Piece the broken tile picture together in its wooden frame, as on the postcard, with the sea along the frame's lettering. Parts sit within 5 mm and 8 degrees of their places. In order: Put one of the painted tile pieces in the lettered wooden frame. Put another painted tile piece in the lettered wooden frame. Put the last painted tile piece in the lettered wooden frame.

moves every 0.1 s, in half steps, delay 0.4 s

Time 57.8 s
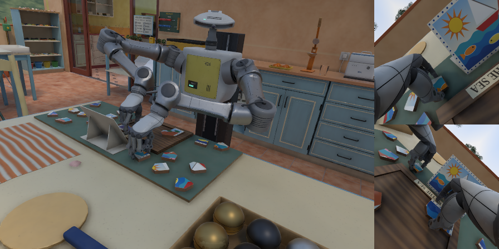C521 R450598479497600492462492408040t512512634i516587635m507547576r489544567e403520569 L466601436499600499568501573026t514480634i516423635m507453580r489457571e573565461

R499474504500502500500 L500466502498502500500t501487498m500500497r500500497
R495470505500504500500e503476505 L500460502t501487498m500500497r500499497
R485472511500508500500t500501500i500499500e500476510 L503462507500512500500t501487498m500500497r500499497
R473474520502512500500i500496500e491482521 L505464513502528500500t501487498m500500497r500499497
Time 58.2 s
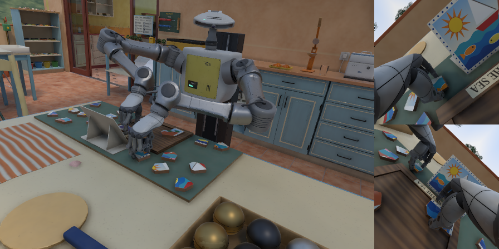C521 R450597479497600493462492408038t512513634i516588635m507547580r489543571e404519570 L467600436499600499568501573025t514479634i517424635m507453575r489457567e573564461

R458476531502514499500t500506500i501492500m500500498r500500498e484484533 L510466527502544499500t501487498m500500497
R443480540500516498500t500501500i500501500m500500501r500500501e479484545 L513470540501554496500t501487498m500499497r500499498
R434486546500518500500i500503500r500500501 L517478551501560496500t501487498
R431494548502518500500r500500501 L517488559503562497500t501487498r500498499
